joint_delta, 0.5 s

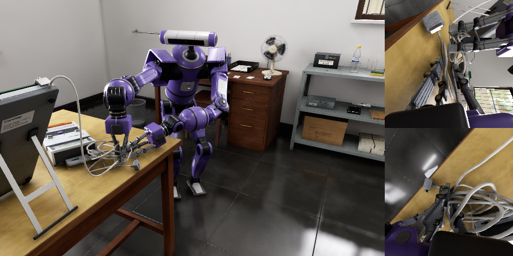R joints 107 63 -37 36 64 -96 6, 789 -469 819, 10 -2 -99, -21 -98 0, 8. L joints 101 7 -53 57 -115 19 -104, 707 -431 801, 37 -90 -25, 10 -23 97, 22. Torso joints 235. Camera 1815 -474 1376, -88 26 -40, 28 96 1

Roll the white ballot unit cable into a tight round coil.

R500500500500500500499498 L424578529673383559601500
